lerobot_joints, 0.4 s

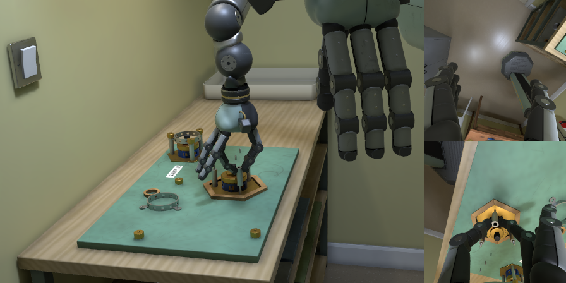R joints 86 50 -112 118 -69 -14 147, 411 -238 88, 0 0 -100, 99 17 0, 7, tips 0 -14 145, 23 88 140, 0 11 147, -23 83 143. L joints 0 130 4 126 -66 33 -135, 379 412 383, 0 0 -100, 0 -100 0, 126, tips 0 76 145, 23 -74 147, 0 -74 147, -23 -74 147. Torso joints 859. Base. Camera 543 924 540, -6 -95 -32, -99 9 -6
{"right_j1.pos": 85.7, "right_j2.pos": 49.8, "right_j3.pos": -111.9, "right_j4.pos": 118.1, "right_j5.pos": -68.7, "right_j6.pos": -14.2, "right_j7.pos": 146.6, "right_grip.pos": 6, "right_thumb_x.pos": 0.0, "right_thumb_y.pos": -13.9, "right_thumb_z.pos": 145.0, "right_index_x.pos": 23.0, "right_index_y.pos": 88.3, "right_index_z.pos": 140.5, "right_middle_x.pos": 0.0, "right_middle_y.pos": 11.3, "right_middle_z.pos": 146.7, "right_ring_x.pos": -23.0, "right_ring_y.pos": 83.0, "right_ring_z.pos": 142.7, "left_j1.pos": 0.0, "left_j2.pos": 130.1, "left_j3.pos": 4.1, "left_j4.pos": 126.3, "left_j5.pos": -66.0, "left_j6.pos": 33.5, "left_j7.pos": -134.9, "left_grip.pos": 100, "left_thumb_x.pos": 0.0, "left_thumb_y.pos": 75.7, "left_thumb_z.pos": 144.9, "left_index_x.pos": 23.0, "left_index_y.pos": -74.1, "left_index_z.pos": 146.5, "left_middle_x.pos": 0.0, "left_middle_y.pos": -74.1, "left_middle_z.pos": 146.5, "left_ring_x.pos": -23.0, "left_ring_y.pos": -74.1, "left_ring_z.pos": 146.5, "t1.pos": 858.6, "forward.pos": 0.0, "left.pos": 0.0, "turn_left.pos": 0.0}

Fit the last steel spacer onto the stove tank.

{"right_j1.pos": 82.8, "right_j2.pos": 49.2, "right_j3.pos": -112.8, "right_j4.pos": 116.1, "right_j5.pos": -66.0, "right_j6.pos": -17.0, "right_j7.pos": 144.7, "right_grip.pos": 0, "right_thumb_x.pos": 0.0, "right_thumb_y.pos": -7.7, "right_thumb_z.pos": 142.6, "right_index_x.pos": 23.0, "right_index_y.pos": 91.6, "right_index_z.pos": 138.0, "right_middle_x.pos": 0.0, "right_middle_y.pos": 1.4, "right_middle_z.pos": 142.9, "right_ring_x.pos": -23.0, "right_ring_y.pos": 82.7, "right_ring_z.pos": 142.8, "left_j1.pos": 0.0, "left_j2.pos": 130.1, "left_j3.pos": 4.0, "left_j4.pos": 126.3, "left_j5.pos": -66.0, "left_j6.pos": 33.4, "left_j7.pos": -134.9, "left_grip.pos": 100, "left_thumb_x.pos": 0.0, "left_thumb_y.pos": 75.7, "left_thumb_z.pos": 144.9, "left_index_x.pos": 23.0, "left_index_y.pos": -74.1, "left_index_z.pos": 146.5, "left_middle_x.pos": 0.0, "left_middle_y.pos": -74.1, "left_middle_z.pos": 146.5, "left_ring_x.pos": -23.0, "left_ring_y.pos": -74.1, "left_ring_z.pos": 146.5, "t1.pos": 858.7, "forward.pos": 0.0, "left.pos": 0.1, "turn_left.pos": 0.0}
